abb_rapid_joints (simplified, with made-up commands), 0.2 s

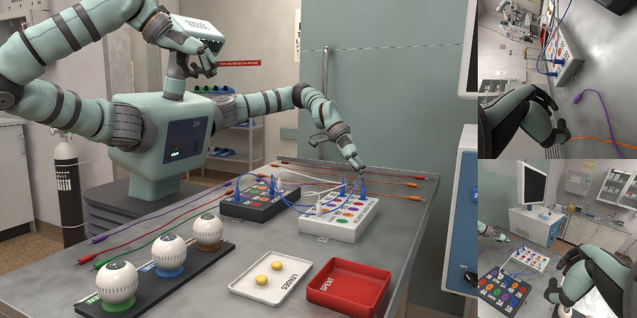R joints 112 113 -47 124 -83 89 -145, 380 -240 1191, 0 50 -87, 100 -1 0, 10, tips 14 23 90, 15 56 91, 5 36 63. L joints 100 72 -83 110 75 -51 19, 614 173 930, 48 27 -83, -49 87 1, 10, tips 14 -24 90, 15 -56 91, 6 -37 62. Torso joints 155. Base. Camera 858 -873 1194, -51 83 -21, 85 52 0
T_ROB_R: MoveAbsJ [111.8,112.9,-47.1,123.6,-83.2,88.7,-144.8], v10, fine, tool0;
T_ROB_R: g_MoveTo 10.2;
T_ROB_R: Set_thumb [14.1,23.2,90.3];
T_ROB_R: Set_index [14.7,55.6,91.4];
T_ROB_R: Set_middle [5.2,36.4,62.8];
T_ROB_L: MoveAbsJ [100.1,72.1,-83.0,110.2,74.7,-51.5,18.8], v10, fine, tool0;
T_ROB_L: g_MoveTo 10.2;
T_ROB_L: Set_thumb [14.4,-23.6,90.2];
T_ROB_L: Set_index [14.6,-55.6,91.3];
T_ROB_L: Set_middle [5.6,-37.1,61.9];
Set_torso [155.4];
Set_base [0.0,0.0,0.0];

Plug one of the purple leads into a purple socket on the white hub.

T_ROB_R: g_MoveTo 10.1;
T_ROB_R: Set_thumb [14.0,23.2,90.3];
T_ROB_R: Set_index [14.5,55.7,91.7];
T_ROB_R: Set_middle [5.4,36.5,62.5];
T_ROB_L: MoveAbsJ [98.8,69.7,-82.9,106.6,77.9,-43.9,4.5], v150, fine, tool0;
T_ROB_L: g_MoveTo 10.3;
T_ROB_L: Set_thumb [14.4,-23.1,89.9];
T_ROB_L: Set_index [14.5,-55.7,91.3];
T_ROB_L: Set_middle [5.6,-37.1,62.0];
Set_base [0.0,0.1,0.0];
